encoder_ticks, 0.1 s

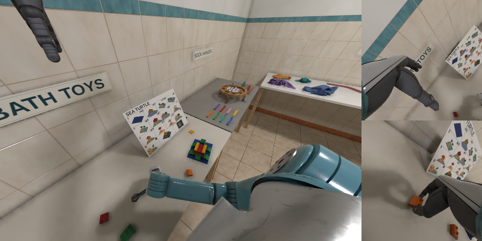R joints 12 17 -43 110 -16 -90 66, 406 -140 24, 0 0 -100, 92 -39 0, 14, tips 15 26 124, 16 67 125, 7 43 68. L joints 122 -5 -57 62 64 -114 59, 472 -32 598, 0 0 -100, -100 0 0, 96, tips 15 12 123, 21 -106 124, 4 -106 125. Torso joints 385. Base. Camera 110 -55 634, 61 -50 -62, -63 -77 0
2189,2242,1561,3305,1867,1028,2801,14,15,26,124,16,67,125,7,43,68,3434,1993,1398,2755,2778,751,2715,96,15,12,123,21,-106,124,4,-106,125,385,0,0,2048

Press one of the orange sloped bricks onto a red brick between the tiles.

2190,2242,1562,3309,1868,1023,2799,0,16,41,120,17,53,121,7,43,66,3434,1993,1398,2755,2778,751,2715,96,15,12,123,21,-106,124,4,-106,125,385,0,0,2048
